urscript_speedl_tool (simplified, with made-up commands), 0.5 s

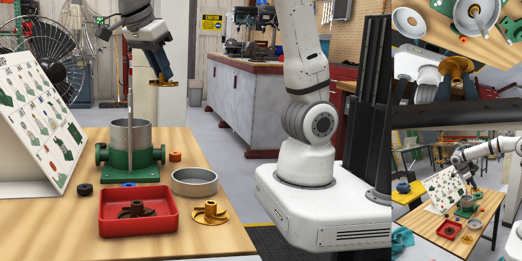R -71 83 849, 37 87 33, -66 0 75, 21. Camera 319, 1 25 97, 100 -3 0

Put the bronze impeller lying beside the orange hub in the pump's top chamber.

speedl(in_tool([0.049, 0.064, -0.066, 0.36, -0.01, 0.62]), a=5)
rq_move(255)
